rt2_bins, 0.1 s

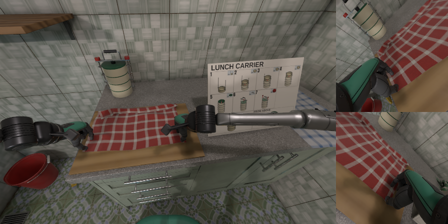R 421 -52 933, -2 0 -100, 95 31 -2, 18, tips 15 23 124, 15 70 125, 7 43 74, -10 40 66, -21 39 60. L 383 323 934, -2 -2 -100, -100 5 2, 17, tips 15 -24 124, 15 -69 125, 6 -43 74, -10 -40 66, -21 -39 59. Base. Head 0 40. Camera 113 0 1364, 72 0 -69, 0 -100 0

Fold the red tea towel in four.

0 128 128 128 128 128 128 232 128 132 127 128 125 127 128 128 126 128 128 126 128 128 125 128 128 128 128 128 128 207 128 128 128 128 128 128 128 128 128 128 128 128 128 128 128 128 128 128 128 128
